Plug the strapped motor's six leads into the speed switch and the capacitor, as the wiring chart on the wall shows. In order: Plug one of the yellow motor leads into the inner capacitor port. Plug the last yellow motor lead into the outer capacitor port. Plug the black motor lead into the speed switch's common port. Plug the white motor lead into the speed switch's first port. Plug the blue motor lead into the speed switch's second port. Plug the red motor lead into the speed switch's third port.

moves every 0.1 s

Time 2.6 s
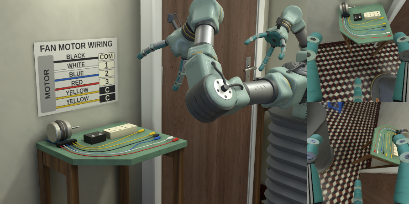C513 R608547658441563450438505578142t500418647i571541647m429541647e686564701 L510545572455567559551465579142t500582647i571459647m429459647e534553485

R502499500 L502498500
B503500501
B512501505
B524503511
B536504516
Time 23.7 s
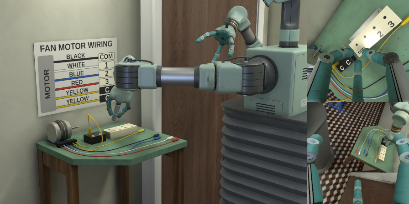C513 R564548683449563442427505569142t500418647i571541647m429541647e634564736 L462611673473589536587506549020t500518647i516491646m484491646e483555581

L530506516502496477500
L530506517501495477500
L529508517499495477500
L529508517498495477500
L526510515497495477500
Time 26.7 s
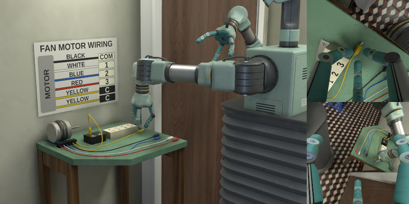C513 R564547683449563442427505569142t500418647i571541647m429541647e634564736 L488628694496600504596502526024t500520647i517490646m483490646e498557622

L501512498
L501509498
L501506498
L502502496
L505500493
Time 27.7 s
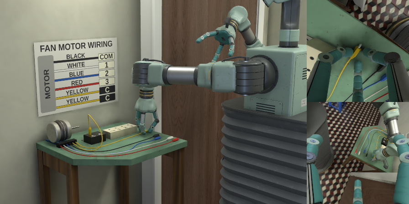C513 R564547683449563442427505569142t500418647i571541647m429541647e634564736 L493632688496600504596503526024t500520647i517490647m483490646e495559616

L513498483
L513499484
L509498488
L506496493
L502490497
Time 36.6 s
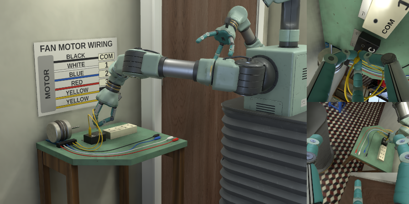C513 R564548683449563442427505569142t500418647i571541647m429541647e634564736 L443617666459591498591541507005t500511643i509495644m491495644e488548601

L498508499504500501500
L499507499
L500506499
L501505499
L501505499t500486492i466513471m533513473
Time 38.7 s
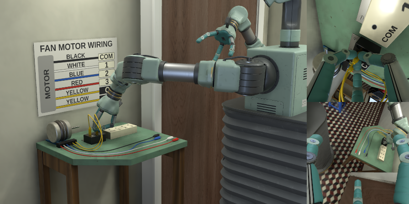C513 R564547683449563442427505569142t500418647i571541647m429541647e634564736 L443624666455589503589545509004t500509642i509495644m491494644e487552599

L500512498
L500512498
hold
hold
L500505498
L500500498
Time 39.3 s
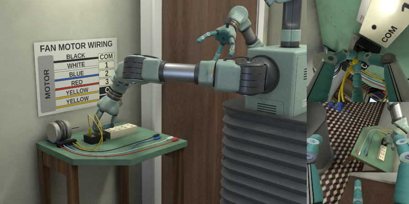C513 R564547683449563442427505569142t500418647i571541647m429541647e634564736 L443624666454589503589545509004t500509642i509495644m491494644e487553599

L500498498
L500497498
hold
hold
Lt500486492i477512483m522512484
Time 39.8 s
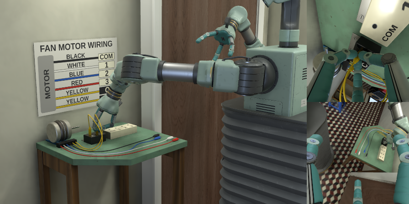C513 R564547683449563442427505569142t500418647i571541647m429541647e634564736 L443623666455589502589544509005t500510642i509496644m491495644e487552598

Lt500495497i491504495m508505495
Lt500501500i501500500m499500500
L501497499t500501500i501500500m499499500
L501493499
L501488499i499500499
L502480499504498502500
L505474498508496503500t500498499
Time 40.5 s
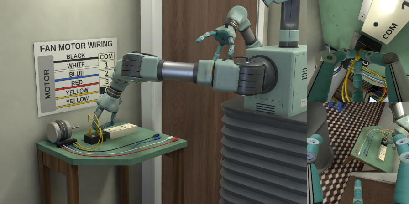C513 R563548683449563442427505569142t500418647i571541647m429541647e634564736 L443621666455589503589545510009t500513643i511495645m489493644e487550598

L512471498514493503500
L520473498518492502500t500500501i503498501m498499501
L527479499520491500500t500503502i504497501m496498501
L532485500521491498500t500505503i504497502m496498502
L535491500520492495500t500505502i503497501m496498501
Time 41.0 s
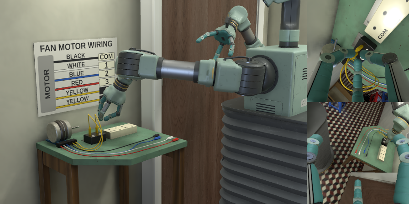C513 R564547683449563442427505569142t500418647i571541647m429541647e634564736 L451611666452586519586542530014t500514645i514493645m487492645e484547586

L536495500520493492500t500504502i502498501m498499501e496515476
L536497501518493488500m498499501e497516479
L536499501515494484500e497519482
L536500501512494481500t500501500e498516487
L536501501509495479500
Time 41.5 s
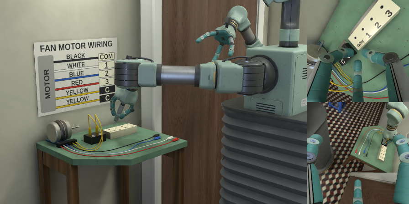C513 R564547683449563442427505569142t500418647i571541647m429541647e634563736 L466610667464587535587517546020t500518646i516491646m484491647e483553576

L536504501506495478500
L535504503504496478500
L535505503502496477500
L534506503500496477500
L535508503498495477500
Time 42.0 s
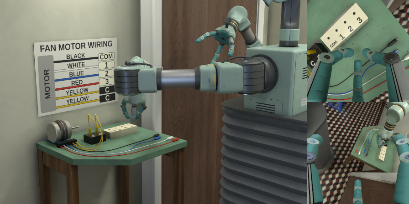C513 R564547683449563442427505569142t500418647i571541647m429541647e634564736 L481612668491592538584487552021t500518646i516491646m484491647e483557575

L534508504497495477500
L532510505496495478500
L527510505496495478500
L522511505496496479500
L517510504496496481500
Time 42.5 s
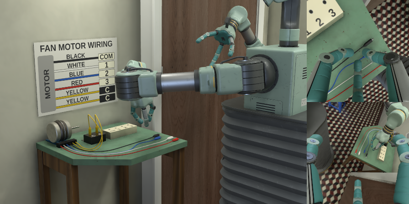C513 R564547683449563442427505569142t500418647i571541647m429541647e634564736 L494617670518593533572465560021t500518646i516491646m484491647e483562579

L512509503496497485500
L508506503497498490500
hold
L502500500499499498500
L501499499
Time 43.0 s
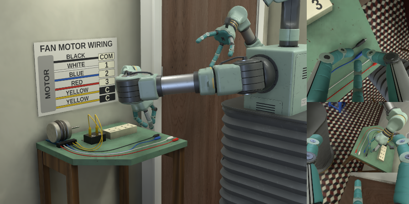C513 R564548683449563442427505569142t500418647i571541647m429541647e634564736 L497620671530590530565457563021t500518646i516491646m484491647e484565583

hold
hold
L505503504497501503500
L509506508494501506500
L514510512491501509500
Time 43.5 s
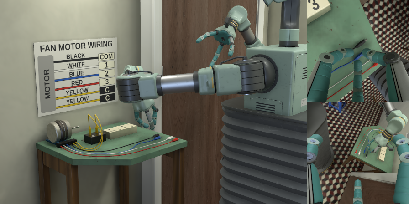C513 R563547683449563442427505569142t500418647i571541647m429541647e634564736 L499621672527593527566462565021t500518646i516491646m484491647e484565585

L514513512490500510500
L514515511491500509500
L510516508493500508500
L507515505495500505500
L504514502
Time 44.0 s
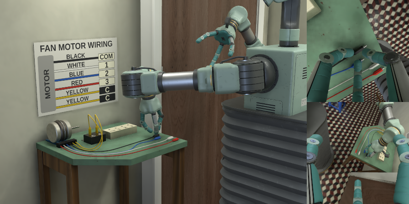C513 R564548683449563442427505569142t500418647i571541647m429541647e634564736 L503628676516597516570477568021t500518646i516491646m484491647e487563596

L502512500
L501509499
L501506499
L501503500
L502501501501500500500
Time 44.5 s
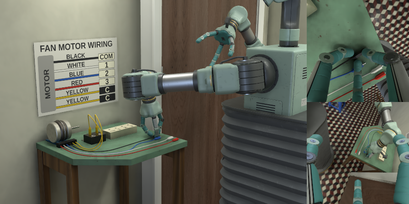C513 R564547683449563442427505569142t500418647i571541647m429541647e634564736 L503631676516597516570478568020t500518646i516491646m484491647e487565597

L503501501
L504501502501500499500t500501501
L504500502501500499500
hold
hold
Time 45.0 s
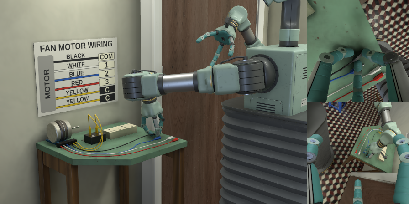C513 R564548683449563442427505569142t500418647i571541647m429541647e634564736 L504632677517597517569476568020t500517646i516491646m484491647e487566597

Lt500502501
hold
L501500499
Lt500503501
L501500500501500499500t500501501i496502500m504503500
L502500500503500497500
L502500501504500496500i496502500m504503500
L502500501505500495500i496503500m505503500
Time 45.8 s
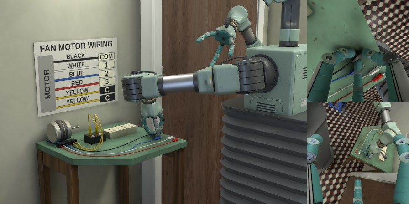C513 R564547683449563442427505569142t500418647i571541647m429541647e634564736 L504632678520596519569473567016t500518647i513493647m487493647e487567596

L502500501504500496500t500498499i498501499m502501499
L502500500503500497500t500493497i493503496m507503496
L501499499t500489495i488506493m511506493
L501497499t500489495i487507492m513507492
L501494499502501502500t500491496
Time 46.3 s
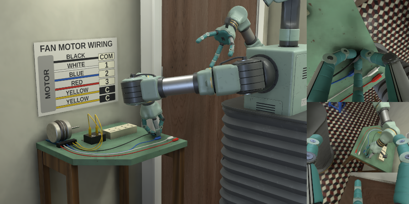C513 R564548683449563442427505569142t500418647i571541647m429541647e634564736 L505632678523595523568467566010t500514645i511495646m489495646e487569594

L501490499505503505500i488506493
L501485499508506508500i488505494
L501481499510507510500t500494497m513505493
L502482498509506509500
L502487499506504506500i487504493m513504493
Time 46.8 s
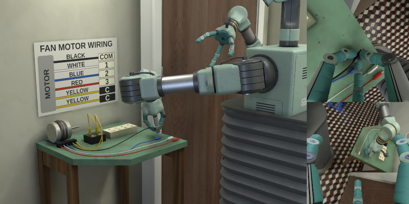C513 R564547683449563442427505569142t500418647i571541647m429541647e634564736 L505626678516594531575468558008t500513645i511495645m489495645e486567590

hold
Lt500495498
hold
Li487504493
L501498499t500492496i483506490m517506490
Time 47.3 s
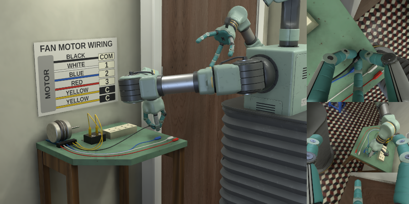C513 R564548683449563442427505569142t500418647i571541647m429541647e634564736 L505625678514593533577469556008t500513645i511495645m490495645e485566589

L500493498501501504500t500483490i473512480m527512480
L498487498503503508500t500477484i466516470m534516470
L494480498505505514500
L489476498506507517500t500479486m534516470
L481474498506507520500t500480487
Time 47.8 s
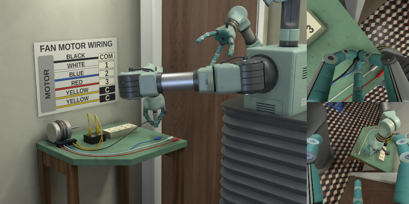C513 R564547683449563442427505569142t500418647i571541647m429541647e634564736 L503620678504593537583476551005t500510643i509495644m490495645e485562588

L474476497505507521500
L469479497503506522500
L467482497501506522500
L465486497498505522500
L464489497496505522500
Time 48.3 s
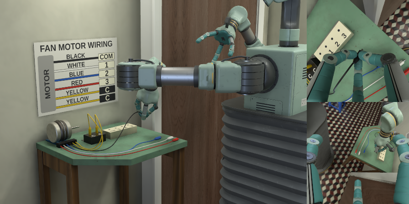C513 R564547683449563442427505569142t500418647i571541647m429541647e634564736 L489612678480589541591501542005t500510643i509495644m490495645e484554585

L463491498493504521500i466515470m535515469
L463493498490504520500
L463495499486504517500
L463498499484504515500t500481488
L462501500482504512500
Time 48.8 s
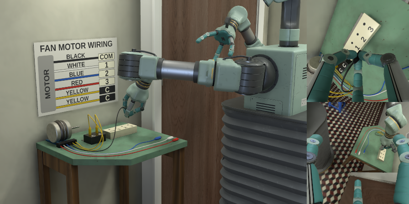C513 R564548683449563442427505569142t500418647i571541647m429541647e634564736 L473610677458586530589531533005t500510643i509495644m491495644e485547591

L463504500480504510500
L465507501479504508500
L470509501478504506500
L476511502480504504500t500482489i465515469m536515468
L482511502481503502500
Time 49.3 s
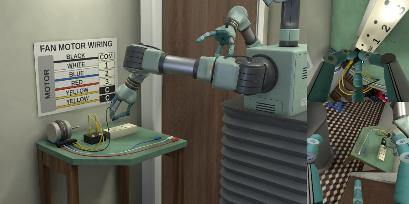C513 R564548683449563442427505569142t500418647i571541647m429541647e634564736 L458613677450586508586549516005t500510643i509495644m491495644e490544604

L489509501486503501500
L494507501490502500500
hold
hold
L500499499499500500500
